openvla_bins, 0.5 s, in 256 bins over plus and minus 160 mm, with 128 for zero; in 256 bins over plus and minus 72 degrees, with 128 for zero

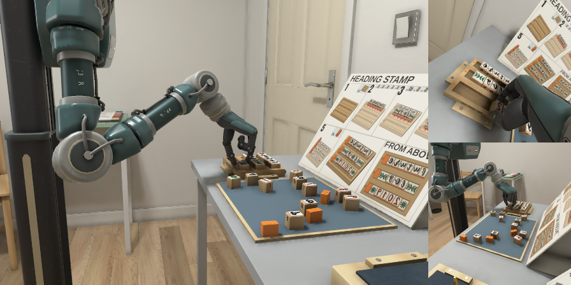R 70 46 888, 2 97 23, 98 -6 18, 11, tips 14 29 124, 15 64 125, 7 45 63, -10 43 56, -22 42 51. Base. Camera 263, 0 -98 -20

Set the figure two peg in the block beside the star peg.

128 131 126 127 127 131 0 128 124 130 127 131 130 128 128 128 128 128 128 128 128 128 128 128 128
